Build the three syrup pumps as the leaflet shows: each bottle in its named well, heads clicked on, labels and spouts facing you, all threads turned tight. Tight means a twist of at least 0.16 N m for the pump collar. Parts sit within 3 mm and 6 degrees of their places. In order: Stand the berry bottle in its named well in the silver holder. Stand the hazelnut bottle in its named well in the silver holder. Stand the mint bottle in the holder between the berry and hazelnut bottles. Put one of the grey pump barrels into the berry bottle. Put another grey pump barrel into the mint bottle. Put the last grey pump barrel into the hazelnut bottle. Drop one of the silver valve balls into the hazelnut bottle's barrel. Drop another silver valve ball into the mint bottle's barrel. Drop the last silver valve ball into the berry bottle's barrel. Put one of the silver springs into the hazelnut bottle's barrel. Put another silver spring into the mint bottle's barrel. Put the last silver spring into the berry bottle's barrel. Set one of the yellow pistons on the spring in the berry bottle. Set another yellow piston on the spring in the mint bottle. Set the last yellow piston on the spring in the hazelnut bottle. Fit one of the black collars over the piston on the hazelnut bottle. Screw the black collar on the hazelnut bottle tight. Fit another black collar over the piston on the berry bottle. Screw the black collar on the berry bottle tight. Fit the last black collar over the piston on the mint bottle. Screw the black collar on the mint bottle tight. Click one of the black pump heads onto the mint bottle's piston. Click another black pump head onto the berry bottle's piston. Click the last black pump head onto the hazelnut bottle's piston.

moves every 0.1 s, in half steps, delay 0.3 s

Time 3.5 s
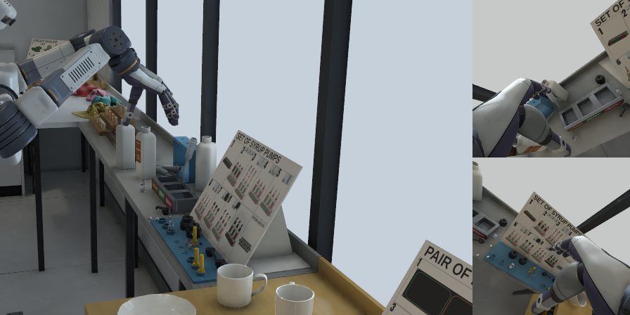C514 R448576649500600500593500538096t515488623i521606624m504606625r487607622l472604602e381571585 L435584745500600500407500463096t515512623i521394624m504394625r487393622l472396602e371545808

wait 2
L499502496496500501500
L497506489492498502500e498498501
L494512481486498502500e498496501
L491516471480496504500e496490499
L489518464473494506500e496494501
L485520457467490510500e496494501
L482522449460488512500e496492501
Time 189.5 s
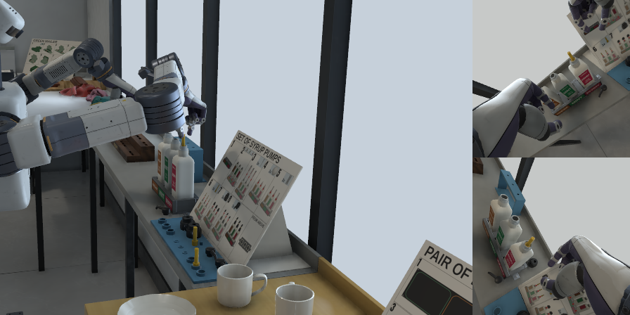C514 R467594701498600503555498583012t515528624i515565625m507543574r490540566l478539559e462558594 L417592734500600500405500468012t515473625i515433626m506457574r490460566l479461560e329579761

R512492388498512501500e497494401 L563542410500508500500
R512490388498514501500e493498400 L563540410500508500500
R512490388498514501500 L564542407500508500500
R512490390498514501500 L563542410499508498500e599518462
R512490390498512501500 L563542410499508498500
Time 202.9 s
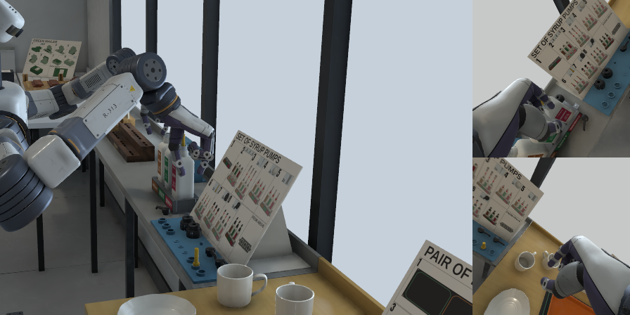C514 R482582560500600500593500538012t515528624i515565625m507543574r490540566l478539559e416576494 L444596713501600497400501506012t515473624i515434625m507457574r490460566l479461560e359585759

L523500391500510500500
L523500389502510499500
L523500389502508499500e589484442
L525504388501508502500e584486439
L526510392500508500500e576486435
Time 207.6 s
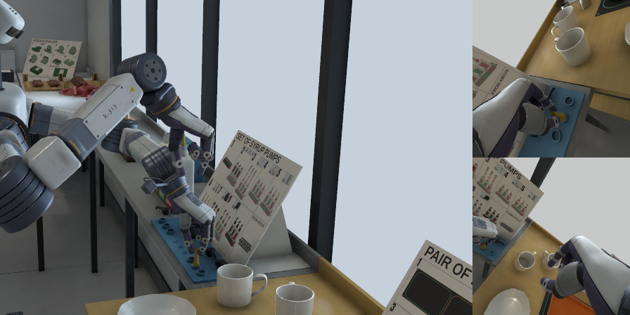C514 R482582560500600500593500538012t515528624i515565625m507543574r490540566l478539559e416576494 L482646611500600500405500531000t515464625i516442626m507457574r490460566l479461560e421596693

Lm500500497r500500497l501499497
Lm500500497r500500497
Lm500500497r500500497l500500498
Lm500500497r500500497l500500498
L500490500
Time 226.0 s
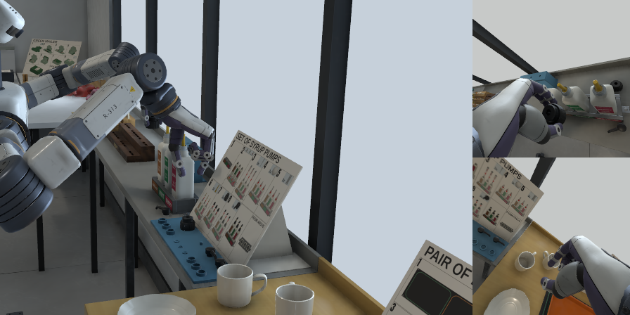C514 R482582560500600500593500538012t515528624i515565625m507543574r490540566l478539559e416576494 L438593732500600499443499418033t515478624i524430625m506429625r490457556l478458551e359569759

L512500561500438500500t502478494i499511498m500511497e527446479
L524500558501438502500t502479495i499510498m500510497e542446473
L531500553501440502500t502481496e552444465
L538500549502442501500t502480495e561448459
L539498545502446499500t502478494i498511497m500511496e562456456
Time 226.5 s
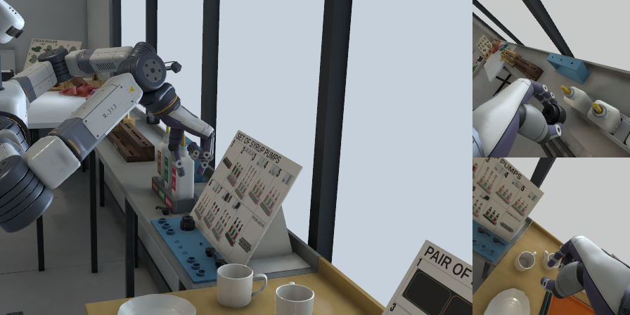C514 R482582560500600500593500538012t515528624i515565625m507543574r490540566l478539559e416576494 L437593751500600499499499400033t515478624i524430625m506429625r490457556l478458551e360556756

L531498532502460499500e552472463
L519498521502474499500t502479495m500510497e536482474
L509500510500486500500
Lt501485496i499507498m500507498
Lt501485497
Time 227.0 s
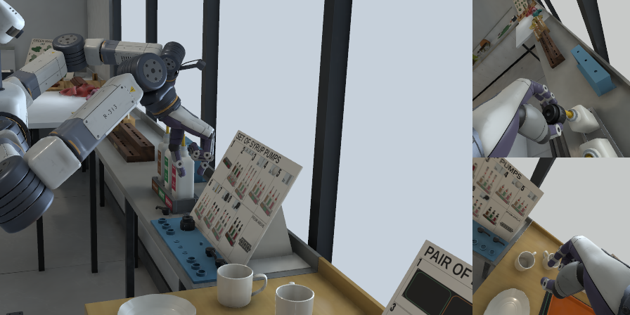C514 R482582560500600500593500538012t515528624i515565625m507543574r490540566l478539559e416576494 L445593762500600499544500410033t515478624i524430625m506429625r490457556l478458551e374544747

Li499507499
Lt502483496i499508499m500508498
L503498503501500504500t502482496
L507498504500500513500t502483496
L510512505499500517500t502484496i499508498
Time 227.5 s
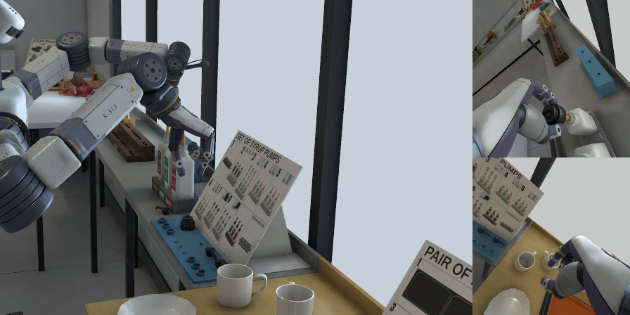C514 R482582560500600500593500538012t515528624i515565625m507543574r490540566l478539559e416576494 L446593763500600499549500413033t515478624i524430625m506429625r490457556l478458551e376544745

L509534502
L502546501t501485497m499508498
L498540501
L496530501
L500522500
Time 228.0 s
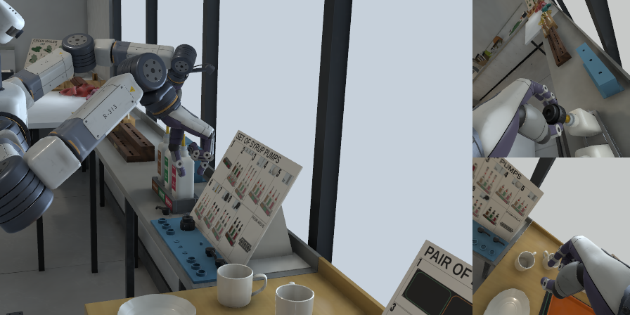C514 R482582559500600500593500538012t515528624i515565625m507543574r490540566l478539559e416576494 L448595764492600499549503413033t515478624i524430626m507429626r490457556l478458551e381545743

L502518499
hold
hold
hold
L499510498m500507498
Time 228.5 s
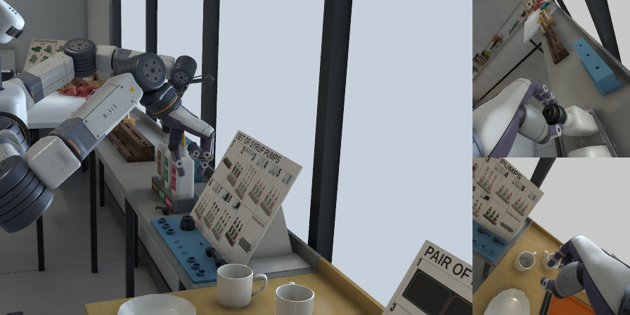C514 R482582560500600500593500538012t515528624i515565625m507543574r490540566l478539559e416576494 L447603764492600499549503413033t515478624i524430626m506429626r490457556l478458551e381549744

L499520498
L499526498t501484496
L500532500t502481495i499508498m500509497
L501524502t502479495i499509498m500511497
Lt502477494i499509498m500513496
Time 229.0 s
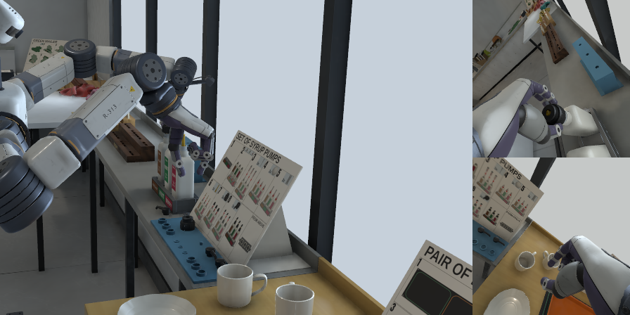C514 R482582559500600501593500538012t515528624i515565625m507543574r490540566l478539559e416576494 L447604764492600499549503413033t515478624i524430625m506429625r490457556l478458551e381549745

Lt501477493m500515495
Lt500478494
Lt500480495i499506499m500514496
hold
Lt499482495i499504499m500511497
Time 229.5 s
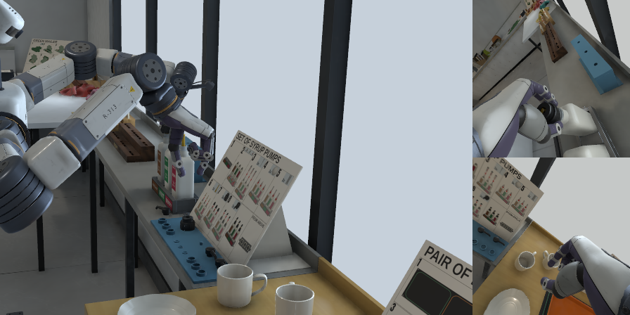C514 R482582559500600501593500538012t515528624i515565625m507543574r490540566l478539559e416576494 L447607764492600499549503413029t516476624i524434625m506428625r490457556l478458551e381550745

Lt499483496m501510497
Lt499485496i499503499
Lm500512497
L501500502e501490496
L501490502e501488496
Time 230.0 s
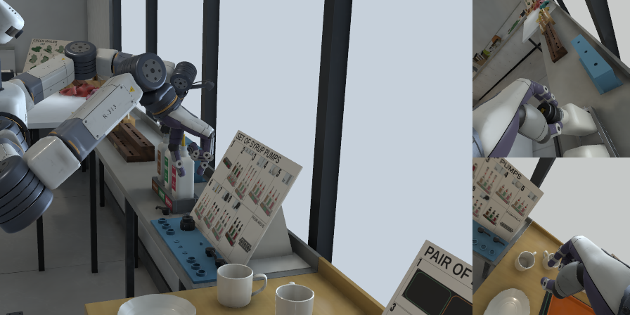C514 R482582559500600501593500538012t515528624i515565625m507543574r490540566l478539559e416576494 L447607764492600499549503413030t516476624i524434625m506428625r490457556l478458551e381550745

L501476502
L500466500t499489498i500501500m500510497
L500460500t499490498
L500460500
L500462500
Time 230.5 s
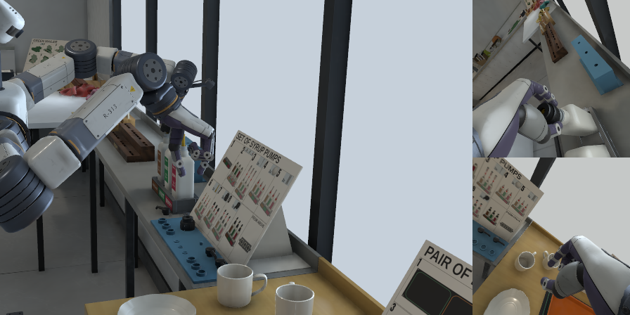C514 R482582560500600500593500538012t515528624i515565625m507543574r490540566l478539559e416576494 L447605764492600499549503413030t516476624i524433625m506427626r490457556l478458551e381549744

L502464499
L500466500
L500470500
L500480500
L500490500
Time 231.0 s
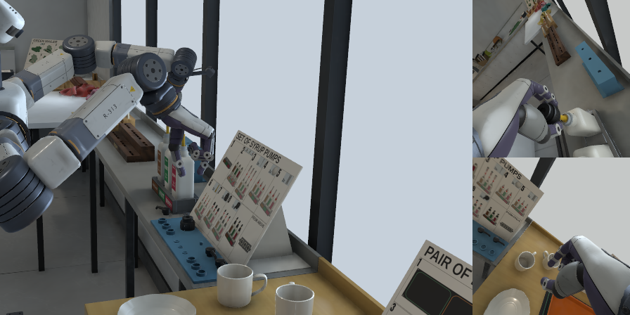C514 R482582560500600500593500538012t515528624i515565625m507543574r490540566l478539559e416576494 L447596764492600499549503413031t515476624i524433625m506427626r490457556l478458551e381545743

Lt498490498m501509497
hold
hold
L502508501505500494500t500490498
L504516501507500489500
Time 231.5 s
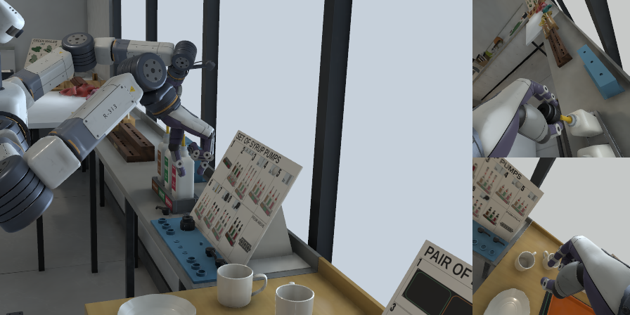C514 R482582560500600500593500538012t515528624i515565625m507543574r490540566l478539559e416576494 L447591764492600499549503413031t515476624i524433625m506427626r490457556l478458551e381544743

L504524501510500486500e486502508
L504528499510500486500e486502508
L502538499
L500548500
L500546500
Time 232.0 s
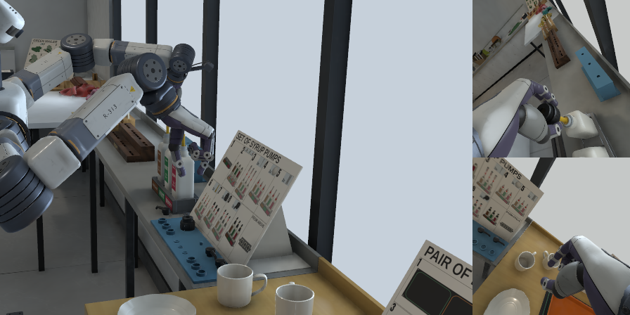C514 R482582560500600500593500538012t515528624i515565625m507543574r490540566l478539559e416576494 L448594764497600503549504413031t514477624i524433625m507427626r490457556l478458551e379544744

L500534500
L502522499
L500518500
L500512500t501489498i499500500
L500506500
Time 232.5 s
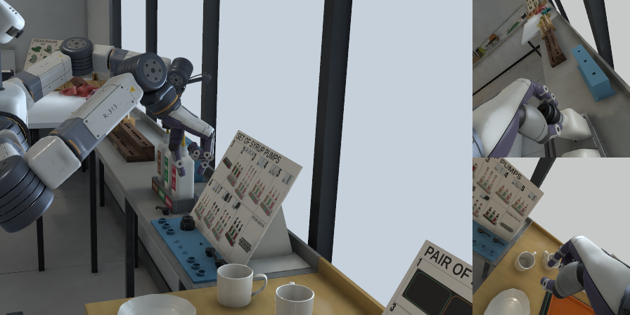C514 R482582560500600500593500538012t515528624i515565625m507543574r490540566l478539559e416576494 L449603764501600506550505413031t514477624i524433625m507427626r490457556l478458551e379548746

hold
hold
L499508498
L499518498
L500526500
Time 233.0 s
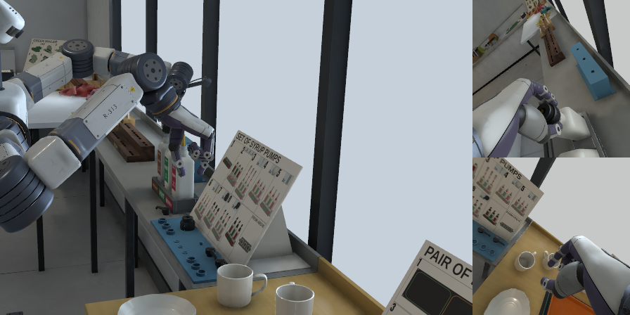C514 R482582560500600500593500538012t515528624i515565625m507543574r490540566l478539559e416576494 L449606765501600506550505413031t515476624i524433625m507427626r490457556l478458551e379549746

L501528502t501487497i500503499m499511497
L501520504t501489497i500507498m499507499
L500512500t500507502i501498500m500497502r500502508l501502506
Lt499509503m500497503
Lt499510503m500497503r500502507
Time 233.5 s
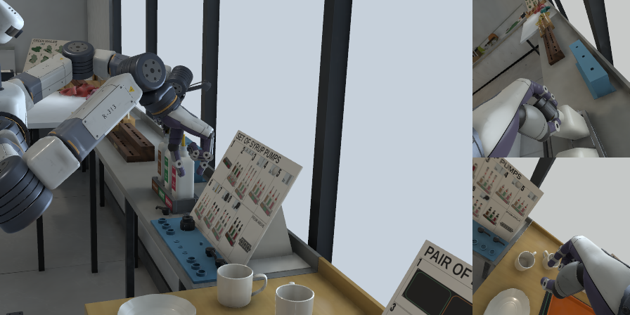C514 R482582559500600501593500538012t515528624i515565625m507543574r490540566l478539559e416576494 L449609764501600507550505413019t515469623i523434625m506434623r490457556l478458551e379551746

Lt499505501
Lt500499499m500497502r500500504l500500502
Lr500500505
L503502503500500500500r500500505
Lt500499500r500500506l500500501
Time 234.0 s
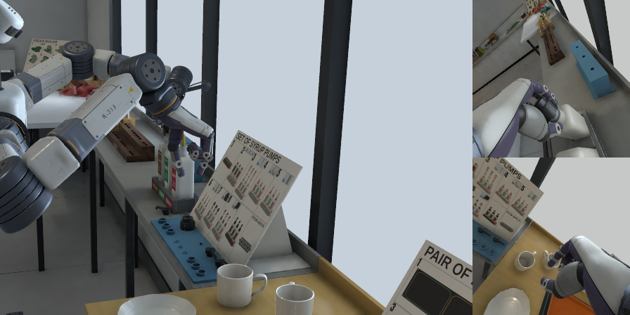C514 R482582559500600501593500538012t515528624i515565625m507543574r490540566l478539559e416576494 L448609764501600507550505413030t515477625i524432625m506432625r490460562l479460557e379551747

L502498501m500501500r500500501
Lm500502499r500500499l500501501
hold
hold
Lr500500499
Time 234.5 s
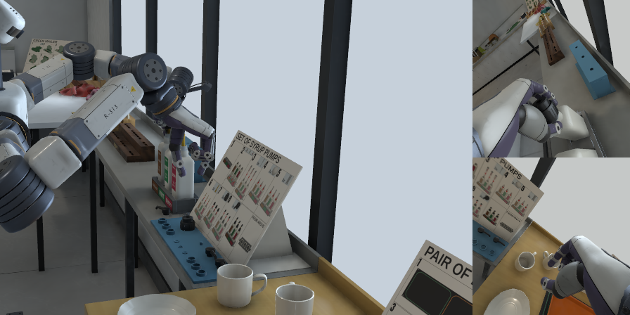C514 R482582560500600500593500538012t515528624i515565625m507543574r490540566l478539559e416576494 L449610764501600507550506413029t515475624i524432625m506429627r490460568l478460559e379551746

hold
hold
hold
hold
hold
